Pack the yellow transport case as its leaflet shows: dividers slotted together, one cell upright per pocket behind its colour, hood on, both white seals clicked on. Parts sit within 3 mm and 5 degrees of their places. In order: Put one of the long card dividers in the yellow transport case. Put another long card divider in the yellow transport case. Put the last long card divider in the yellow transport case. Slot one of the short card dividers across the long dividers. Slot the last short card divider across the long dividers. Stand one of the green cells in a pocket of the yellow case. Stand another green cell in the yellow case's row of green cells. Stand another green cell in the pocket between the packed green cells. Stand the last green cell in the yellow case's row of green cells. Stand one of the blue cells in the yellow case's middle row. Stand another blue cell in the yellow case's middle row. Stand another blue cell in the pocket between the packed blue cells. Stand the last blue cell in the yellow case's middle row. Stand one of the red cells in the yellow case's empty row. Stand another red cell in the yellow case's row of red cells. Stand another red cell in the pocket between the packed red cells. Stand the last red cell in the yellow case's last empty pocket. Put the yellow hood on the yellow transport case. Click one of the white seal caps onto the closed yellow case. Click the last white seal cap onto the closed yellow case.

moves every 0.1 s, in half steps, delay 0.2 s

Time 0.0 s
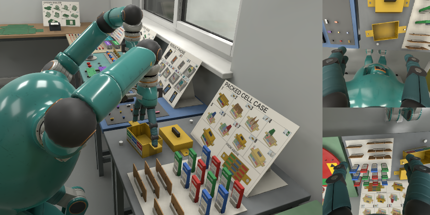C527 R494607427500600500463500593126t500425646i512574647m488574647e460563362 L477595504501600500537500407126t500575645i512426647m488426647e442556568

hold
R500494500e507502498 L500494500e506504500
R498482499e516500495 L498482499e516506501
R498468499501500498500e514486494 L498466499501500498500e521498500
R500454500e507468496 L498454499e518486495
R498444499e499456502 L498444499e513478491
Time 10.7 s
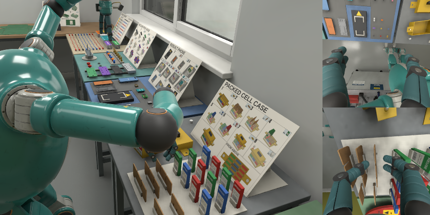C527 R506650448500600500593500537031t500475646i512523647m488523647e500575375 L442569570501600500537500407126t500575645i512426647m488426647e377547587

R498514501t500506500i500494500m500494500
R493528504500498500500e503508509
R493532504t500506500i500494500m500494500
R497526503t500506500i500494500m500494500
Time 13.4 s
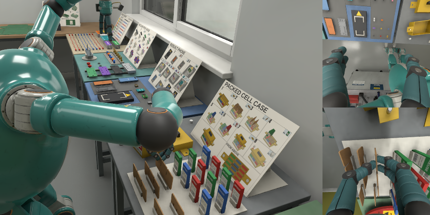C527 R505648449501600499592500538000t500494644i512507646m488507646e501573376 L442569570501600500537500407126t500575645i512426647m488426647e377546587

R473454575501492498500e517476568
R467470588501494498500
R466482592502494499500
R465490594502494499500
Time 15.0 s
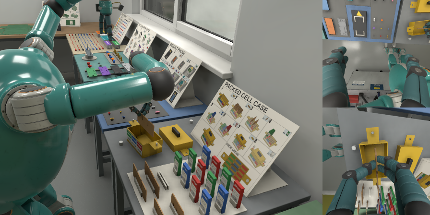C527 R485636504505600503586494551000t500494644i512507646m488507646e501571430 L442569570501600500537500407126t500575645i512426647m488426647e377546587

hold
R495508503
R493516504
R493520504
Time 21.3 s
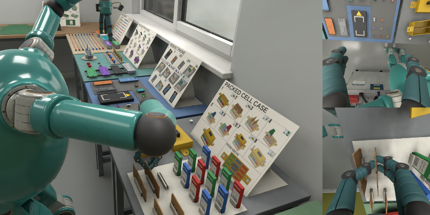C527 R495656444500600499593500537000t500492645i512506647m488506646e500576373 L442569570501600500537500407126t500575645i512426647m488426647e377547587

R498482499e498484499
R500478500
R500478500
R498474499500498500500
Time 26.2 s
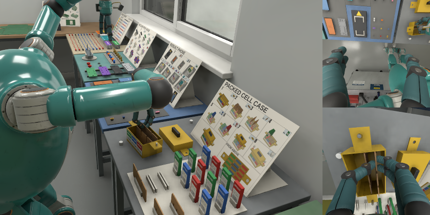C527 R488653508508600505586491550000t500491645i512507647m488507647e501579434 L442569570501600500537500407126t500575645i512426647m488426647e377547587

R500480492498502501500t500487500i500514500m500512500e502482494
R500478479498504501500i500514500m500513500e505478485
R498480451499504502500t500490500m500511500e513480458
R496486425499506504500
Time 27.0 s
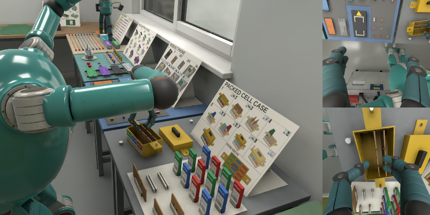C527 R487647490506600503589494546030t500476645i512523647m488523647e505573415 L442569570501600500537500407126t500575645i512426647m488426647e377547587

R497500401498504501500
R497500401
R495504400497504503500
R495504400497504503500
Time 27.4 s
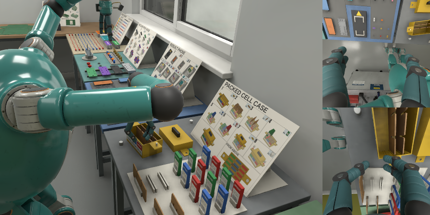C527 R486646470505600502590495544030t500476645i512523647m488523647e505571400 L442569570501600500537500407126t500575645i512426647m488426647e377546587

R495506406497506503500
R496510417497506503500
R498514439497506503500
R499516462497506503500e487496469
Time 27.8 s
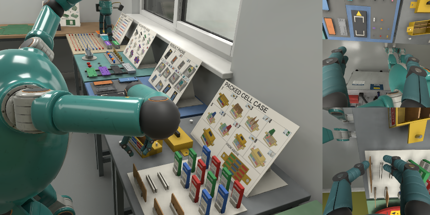C527 R485647449503600501591497541030t500476645i512523647m488523647e501570378 L442569570501600500537500407126t500575645i512426647m488426647e377547587

R499510483
hold
hold
hold
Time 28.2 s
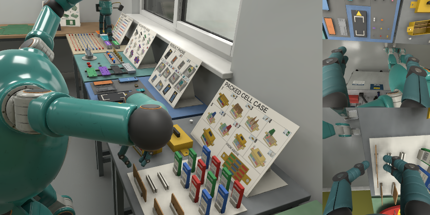C527 R484650439501600499593500537030t500476645i512523647m488523647e497569370 L442569570501600500537500407126t500575645i512426647m488426647e377547587

R499516502t500503501i500495500m500496500
R499530504t500504501i500494500m500495500
R499532504t500504500i500494500m500495500
R501526502502500501500t500506500i500494500m500495500
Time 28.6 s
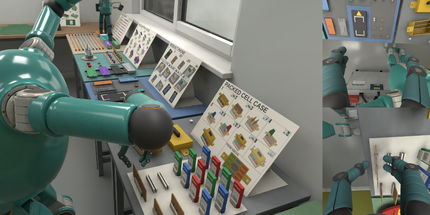C527 R484651440501600499593500537029t500476645i512523647m488523647e498570370 L442569570501600500537500407126t500575645i512426647m488426647e377547587

R500516500t500506500i500494500m500495500
Rt500505500i500494500m500495500
Rt500506500i500494500m500495500
Rt500506500i500494500m500495500
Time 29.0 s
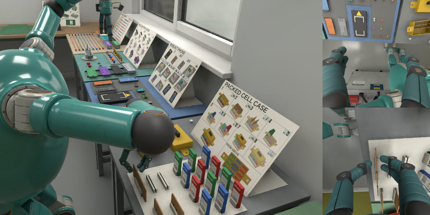C527 R484657440500600500593500538014t500484646i512514647m488516647e499574371 L442569570501600500537500407126t500575645i512426647m488426647e377547587

Rt500505500i500494500m500495500
Rt500506500i500494500m500495500
Rt500506500m500495500
Rt500500499i500499499m500495500
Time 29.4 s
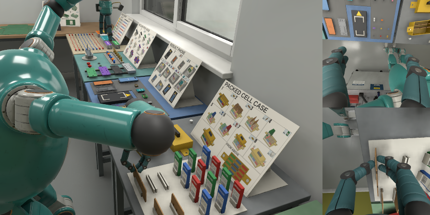C527 R484657440500600500593500538003t500489646i512508647m488511647e499574371 L442569570501600500537500407126t500575645i512426647m488426647e377547587

Rt500507496i500492496m500495498
Rt500518489i500483491m500487493
Rt500529482i500476487m500481488
Rt500530481i500475486m500479488
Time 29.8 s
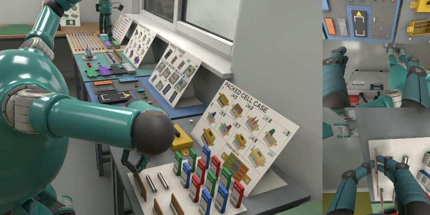C527 R484656440500600500593500538000t500491646i512507647m488507647e499573371 L442569570501600500537500407126t500575645i512426647m488426647e377547587

hold
hold
R500492500
R500482500
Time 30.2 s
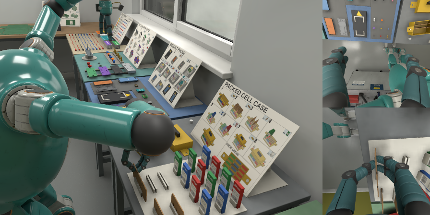C527 R484657440500600500593500538000t500493645i512506647m488506646e499574371 L442569570501600500537500407126t500575645i512426647m488426647e377547587

R500478500
R500478500
R500474500
R499466504500498500500
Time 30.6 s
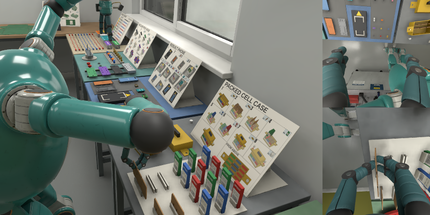C527 R484652440500600500593500538000t500493645i512506647m488506646e498571370 L442569570501600500537500407126t500575645i512426647m488426647e377547587

R497450518500494500500
R495438536501492498500
R495444565501492498500e519470562
R493458586501492498500
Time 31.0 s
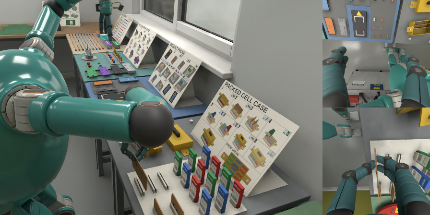C527 R483642444501600500591499541000t500493645i512506647m488506646e498566373 L442569569501600500537500407126t500575645i512426647m488426647e377547587

R491474598501494498500
R488486599501494498500
R490492600
R490496600501496498500
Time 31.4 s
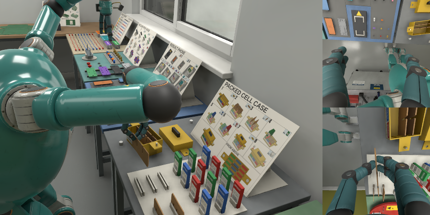C527 R482636464503600500589498546000t500493645i512506647m488506646e504564394 L442569570501600500537500407126t500575645i512426647m488426647e377547587

R490500601501496498500e498500602
R490502601502496499500
R492504596502494499500
R491504583502494499500
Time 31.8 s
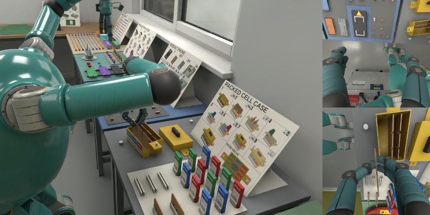C527 R480635486504600500588497548000t500493645i512506647m488506646e504565417 L442569570501600500537500407126t500575645i512426647m488426647e377547587

R494506561503494497500
R496508541503494497500
R499506518
hold
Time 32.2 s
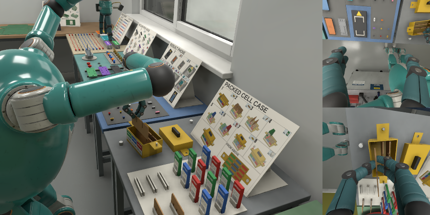C527 R479637500505600501586495552000t500493645i512506647m488506646e501567428 L442569570501600500537500407126t500575645i512426647m488426647e377547587

R500500500
hold
R500502500
R499508502500502500500
R497514503499504502500
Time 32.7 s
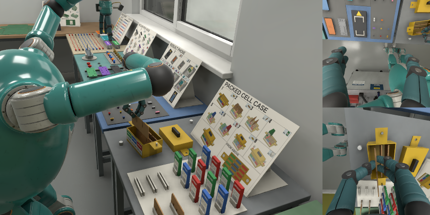C527 R479637501505600502585494552000t500493645i512506647m488506646e501567431 L442569570501600500537500407126t500575645i512426647m488426647e377547587

R497518503
R500520500
R500522500
R500524500
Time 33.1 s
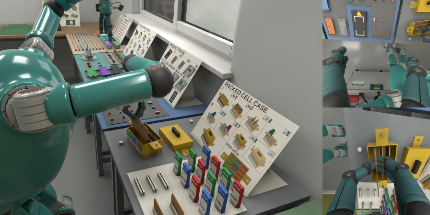C527 R478640502504600502586495551000t500493645i512506647m488506646e501569431 L442569570501600500537500407126t500575645i512426647m488426647e377547587

R500522500
R500518500e499502502
R500512500
hold
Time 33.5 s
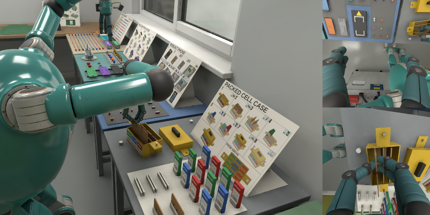C527 R478646502504600502586495551000t500493645i512506647m488506646e501572432 L442569570501600500537500407126t500575645i512426647m488426647e377547587

hold
hold
R500510500
R500522500
R500532500
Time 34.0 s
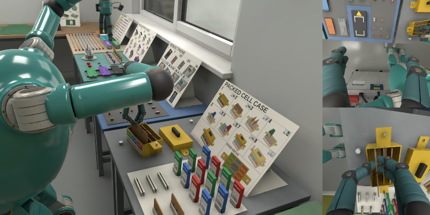C527 R478646502504600502586495551000t500493645i512506647m488506646e501572432 L442569570501600500537500407126t500575645i512426647m488426647e377547587

R500534500
R500528500
R500520500
hold
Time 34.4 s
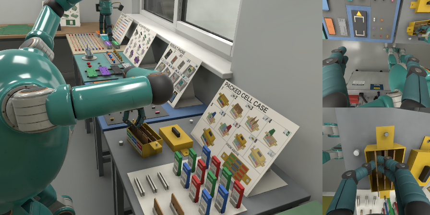C527 R478652502504600502586495551000t500493645i512506647m488506646e501576433 L442569570501600500537500407126t500575645i512426647m488426647e377547587

hold
hold
R500498500t500515493i500487494m500489495
R500494500t500501500i500499500m500499500
R500490500t500499500i500501500m500501500
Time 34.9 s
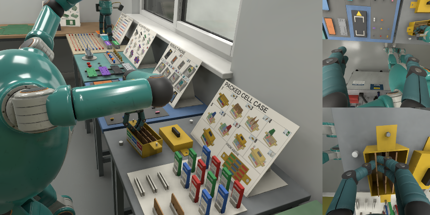C527 R478655502504600502586495551000t500493645i512506647m488506646e501577433 L442569570501600500537500407126t500575645i512426647m488426647e377547587

R500490500t500498500i500503500m500502500
R500488500t500497499i500503499m500503499
R500484500t500492499i500509499m500508499
R503480490500502500500t500485500i500515500m500514500
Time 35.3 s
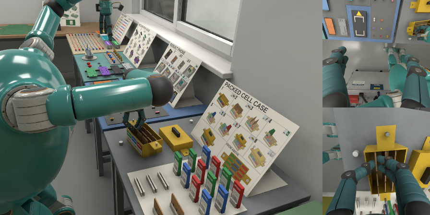C527 R478653502504600502586495551002t500490645i512509647m488509646e501576433 L442569570501600500537500407126t500575645i512426647m488426647e377547587

R509478478500504500500t500488501i500513500
R522480450499504502500
R532486424499504502500e519482424
R538492409t500499500e518484407
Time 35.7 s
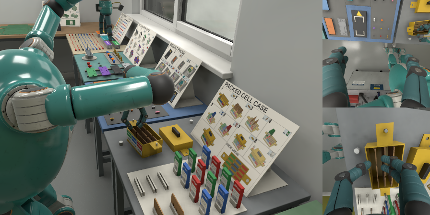C527 R479649500505600502587495550025t500478645i512520647m488520646e502574430 L442569570501600500537500407126t500575645i512426647m488426647e377547587

R542494404498502499500e512486401
R542498404498504501500e506492399
R540500403e498492397
R541502402498504501500e492492397
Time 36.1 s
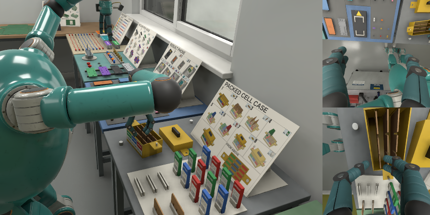C527 R488646478504600502588496547031t500476646i512524647m488523646e505570405 L442569570501600500537500407126t500575645i512426647m488426647e377546587

R542498404e484486397
R540502403499504502500
R543500402
R543500402498502501500
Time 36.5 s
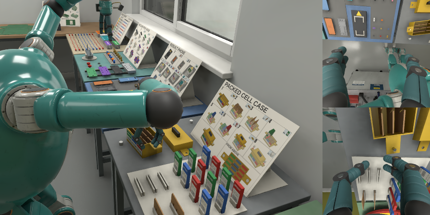C527 R496647460503600501589497545031t500476646i512524647m488523646e503569387 L442569570501600500537500407126t500575645i512426647m488426647e377547587

R542500404498502501500
R540502403
R540502403500504500500
R540502403
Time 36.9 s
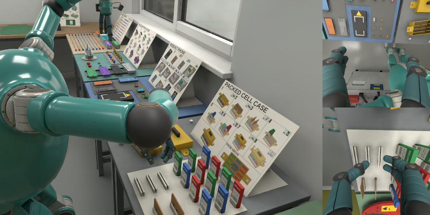C527 R505647438502600501590498544031t500476646i512524647m488523646e495567366 L442569570501600500537500407126t500575645i512426647m488426647e377547587

R542502404498504501500e450484445
R540504410498504501500
R536506417498504501500
R526508435498506501500
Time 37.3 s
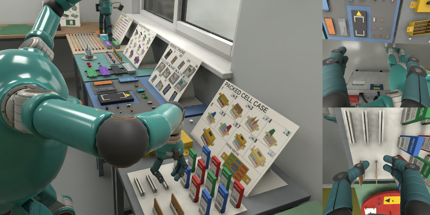C527 R513647417501600500591499541031t500476646i512524647m488523646e484565351 L442569570501600500537500407126t500575645i512426647m488426647e377547587

R519508460
R510506482500502500500
hold
hold
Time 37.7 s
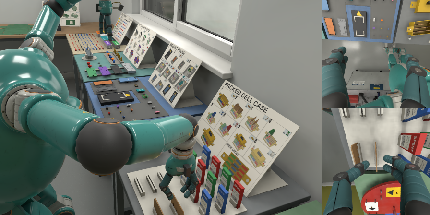C527 R520649402500600499592500538031t500476646i512524647m488523646e478565346 L442569570501600500537500407126t500575645i512426647m488426647e377547587

R498514499t500504500i500496500m500496500
R498530499t500505500i500495500
R498534499500502500500t500505500i500495500m500496500
R499528502t500505500i500495500m500496500
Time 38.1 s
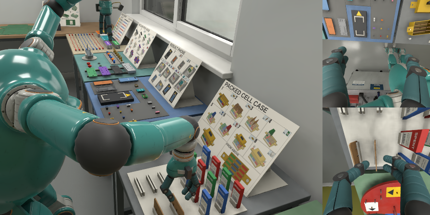C527 R519651402500600499593500538028t500477646i512522647m488522646e479566346 L442569570501600500537500407126t500575645i512426647m488426647e377547587

R499516502t500505500i500495500m500496500
Rt500505500i500495500m500496500
Rt500505500i500495500m500496500
Rt500505500i500495500m500496500
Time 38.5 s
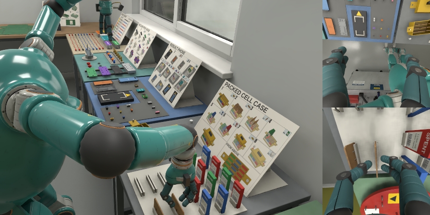C527 R519656402501600499593500537016t500484646i512516647m488517646e480567346 L442569570501600500537500407126t500575645i512426647m488426647e377547587

Rt500505500i500495500m500496500
Rt500505500i500495500m500496500
Rt500505500i500495500m500496500
Rt500505500i500495500m500496500
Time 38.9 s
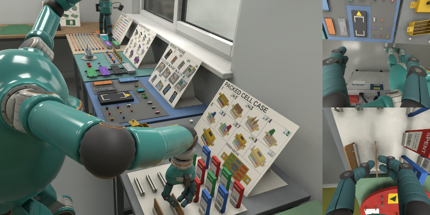C527 R519656402501600499593500537005t500489646i512511647m488513646e480567346 L442569570501600500537500407126t500575645i512426647m488426647e377547587

Rt500500499i500499500m500495501
Rt500500499m500495500
R500492500t500506498i500495498m500498499
R500484500t500513495i500491496m500495497
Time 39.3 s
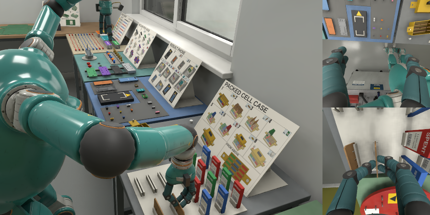C527 R519656402501600499593500537001t500491646i512509648m488509647e480567346 L442569570501600500537500407126t500575645i512426647m488426647e377547587

R498480499t500518492i500487495m500491495
R498478499t500517491i500486494m500488494
R499468502
R499460504499498502500i500485493
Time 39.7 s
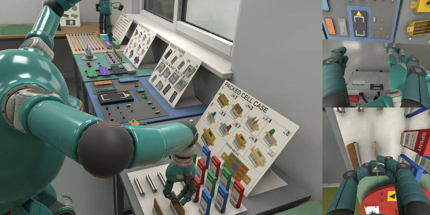C527 R519653402501600499593500537000t500493645i512508647m488509647e478565346 L442569570501600500537500407126t500575645i512426647m488426647e377547587

R495452517499494502500
R490448533500486500500
R485456543500474500500
R483470549500466500500
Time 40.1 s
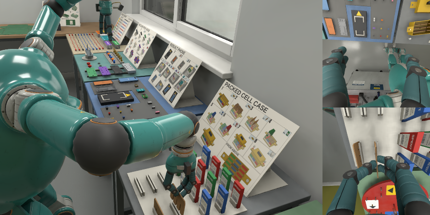C527 R518643404500600499592500540000t500494645i512508647m488508646e478563346 L442569570501600500537500407126t500575645i512426647m488426647e377546587

R481478557502464501500e523494526
R476482564502464501500e528494532
R475488576502464501500e536498540
R472492584502462501500e542500553
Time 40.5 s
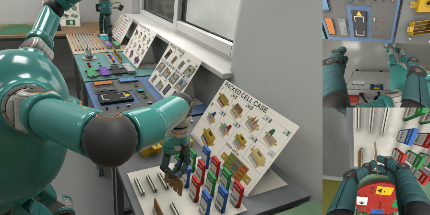C527 R515637414501600500581500559000t500494645i512508647m488508646e481562349 L442569570501600500537500407126t500575645i512426647m488426647e377547587

R470496585502462499500
R470498583502464499500
R473500580502464501500
R475500576502464501500
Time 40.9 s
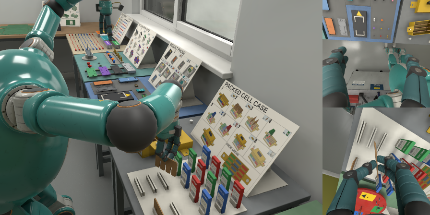C527 R508635434501600501558498581000t500494645i512508647m488509646e492563363 L442569570501600500537500407126t500575645i512426647m488426647e377547587

R472500577502466501500
R470500583502466501500e530502578
R468500591502468499500e527500588
R468500599502470499500e525502597
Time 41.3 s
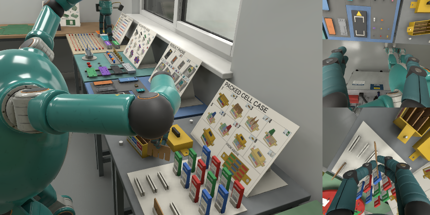C527 R502635451500600502535498594000t500494645i512508647m488509646e500564379 L442569570501600500537500407126t500575645i512426647m488426647e377547587

R465500600502468501500
R466500598502466501500
R467500593502466499500
R469504587502464499500
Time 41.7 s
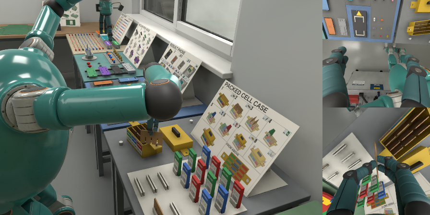C527 R495635473499600503510497599000t500494645i512508647m488509646e504565400 L442569570501600500537500407126t500575645i512426647m488426647e377547587

R472504577502464501500t500515493m500487494
R478502564502464501500e493504563
R482502551504462499500e492500548
R485504541504462499500
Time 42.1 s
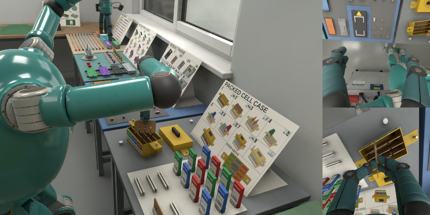C527 R489636491498600504483496599000t500494645i512508647m488508646e504568418 L442569570501600500537500407126t500575645i512426647m488426647e377547587

R491504531502466499500
R494506519502468501500
R497502510502476501500
R499502504500484500500
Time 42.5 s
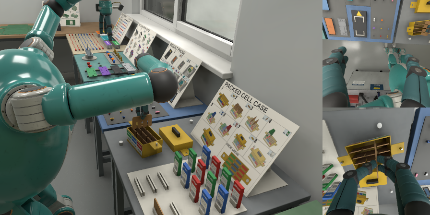C527 R486636499498600505460495591000t500494646i512508647m488508646e503569423 L442569570501600500537500407126t500575645i512426647m488426647e377546587

hold
R500502500500498500500
hold
hold
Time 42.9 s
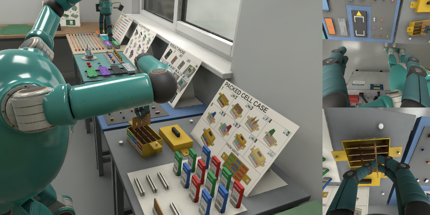C527 R486637500497600505448494585000t500494646i512508647m488508646e503570425 L442569570501600500537500407126t500575645i512426647m488426647e377546587

R501504498501502498500
R501510498501504498500
R500516500500504500500
R500518500
